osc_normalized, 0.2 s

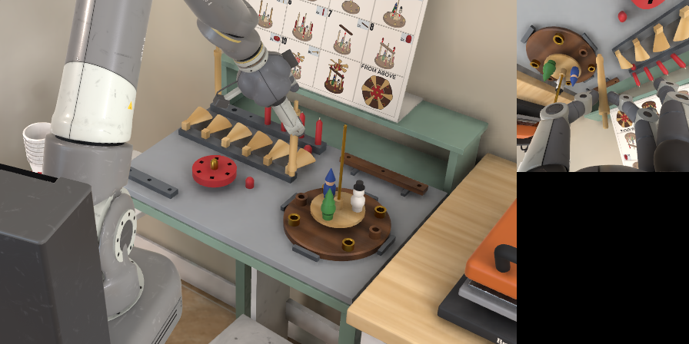R 662 -92 206, 37 -33 -87, 79 60 11, 12, tips 0 -18 176, 30 95 176, 0 17 178, -30 95 176. Camera -658 -502 1095, 76 28 -59, 35 -94 2

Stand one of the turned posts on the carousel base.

[-0.112, -0.101, -0.028, -0.009, 0.003, -0.143, 1.00, 0.000, 0.000, 0.000, 0.000, 0.000, 0.000, 0.000, 0.000, 0.000, 0.000, 0.000, 0.000]
